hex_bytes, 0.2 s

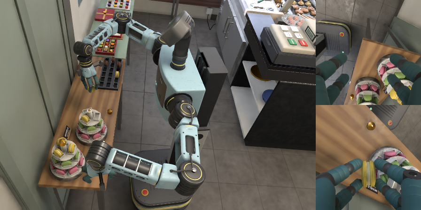R -239 998 1026, 14 98 -15, 63 -21 -75, 16, tips 19 -16 131, 19 16 131, -19 17 132, -19 -17 131. L -120 962 510, -6 98 20, -96 0 -28, 63, tips 19 40 131, 19 -40 131, -19 -40 131, -19 40 131. Base. Camera 1203, 8 73 68, 99 -11 0

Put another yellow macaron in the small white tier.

6619CD8357BC7C28D6FC98008008008008008008008008008008008008058008008008008006EB800800800800800800800800800800800800800800800
